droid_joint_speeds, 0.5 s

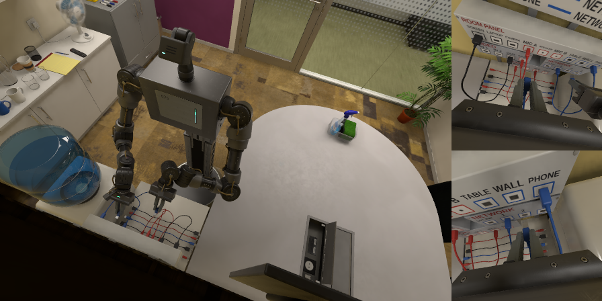R joints 17 15 -37 108 9 -82 31, 561 -156 1007, 62 0 -79, 0 -100 0, 13. L joints 34 13 -63 121 6 -103 58, 499 37 1100, 65 -6 -76, -3 -100 6, 13. Torso joints 942. Base. Camera 702 331 2128, -52 -8 -85, -33 94 11

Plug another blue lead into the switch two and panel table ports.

[0.02, -0.05, 0.03, -0.20, -0.02, 0.15, -0.01, 1.00, -0.02, -0.03, 0.07, -0.04, 0.03, 0.01, -0.10, 1.00, 0.000, 0.000, 0.000, 0.000]
